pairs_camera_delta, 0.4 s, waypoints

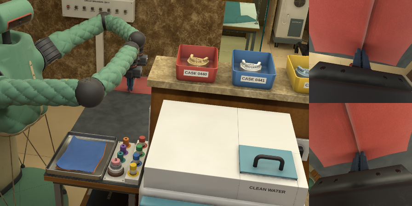R -124 -77 2139, -4 87 49, 98 12 -13, 2. L -99 -150 2271, -4 87 49, -98 -12 13, 2. Base. Camera 998, 4 -87 -49

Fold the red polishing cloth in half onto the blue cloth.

R: position x=+1 y=+0 z=-1 grip=-2 | L: position x=+0 y=-1 z=+0 rotation rx=+0.0 ry=+0.1 rz=+0.1 grip=-2 | base forward=+0 left=+0 turn_left=+0.0
